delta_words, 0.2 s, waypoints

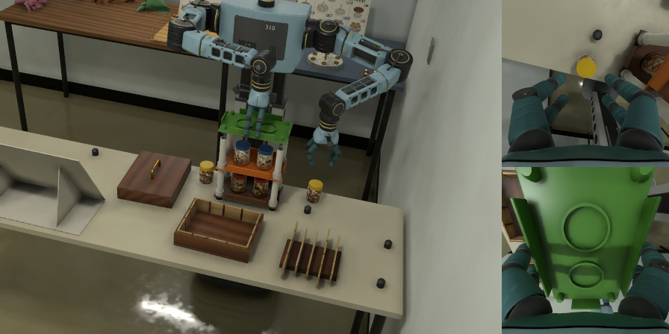R 103 946 1637, 0 100 0, 22 0 98, 112, tips 19 -77 124, 19 79 123, -19 79 123, -19 -78 123. L 342 1072 1638, 0 100 1, -100 0 -3, 53, tips 18 35 131, 19 -35 131, -19 -35 131, -19 35 131. Base. Camera 1247, 5 56 82, 100 -9 0

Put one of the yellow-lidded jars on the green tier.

R down 2 away 1 tipaway 0t500529509i500463511m501457511r500529509 L left 1 down 48 ccw 2 open 1t500500500i500500500m500500500r500500500
